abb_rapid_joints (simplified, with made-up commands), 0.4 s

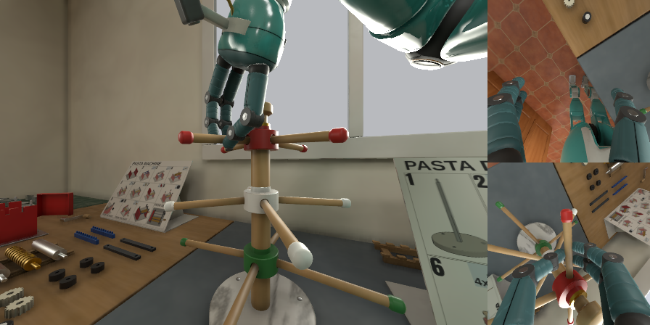R joints 105 70 -61 131 -90 91 -101, 397 -141 296, 50 5 -87, 86 11 50, 7, tips 0 -13 145, 12 12 147, -12 12 147. L joints 94 65 -68 109 -78 93 -24, 419 178 190, -1 -1 -100, 0 -100 1, 126, tips 0 75 145, 12 -74 147, -12 -74 147. Torso joints 487. Base. Head -31 0. Camera 186 -46 257, 86 -51 0, -51 -86 0
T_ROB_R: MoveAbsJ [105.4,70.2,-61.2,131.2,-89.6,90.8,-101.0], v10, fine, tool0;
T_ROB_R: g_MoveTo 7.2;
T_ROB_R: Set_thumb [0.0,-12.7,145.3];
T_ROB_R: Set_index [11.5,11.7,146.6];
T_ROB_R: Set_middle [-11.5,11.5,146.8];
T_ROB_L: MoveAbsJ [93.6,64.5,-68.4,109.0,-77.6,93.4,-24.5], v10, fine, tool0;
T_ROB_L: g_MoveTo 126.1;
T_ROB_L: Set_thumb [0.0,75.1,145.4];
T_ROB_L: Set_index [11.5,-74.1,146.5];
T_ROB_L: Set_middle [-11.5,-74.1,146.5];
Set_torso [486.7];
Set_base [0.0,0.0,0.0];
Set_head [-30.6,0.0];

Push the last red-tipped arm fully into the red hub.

T_ROB_R: MoveAbsJ [105.2,70.8,-61.1,131.1,-89.3,91.0,-101.8], v10, fine, tool0;
T_ROB_R: g_MoveTo 0.0;
T_ROB_R: Set_thumb [0.0,-4.1,141.7];
T_ROB_R: Set_index [11.5,4.9,143.8];
T_ROB_R: Set_middle [-11.5,3.6,143.9];
T_ROB_L: MoveAbsJ [93.6,64.4,-68.4,109.0,-77.6,93.5,-24.4], v10, fine, tool0;
Set_base [0.0,-0.1,0.0];
